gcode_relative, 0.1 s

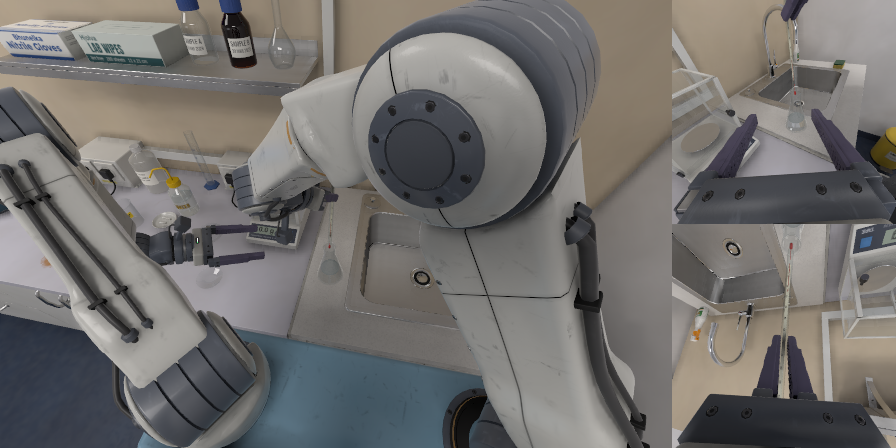R 669 107 326, 71 -26 -65, 35 94 0, 9. L 594 281 213, 50 -81 -31, -85 -53 0, 80. Camera 237 14 731, 65 12 -75, 18 -98 0

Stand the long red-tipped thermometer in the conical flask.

T1 G91 G1 X-0.8 Y0.1 Z-17.0 A0.2 B0.6 C0.0 S0.0
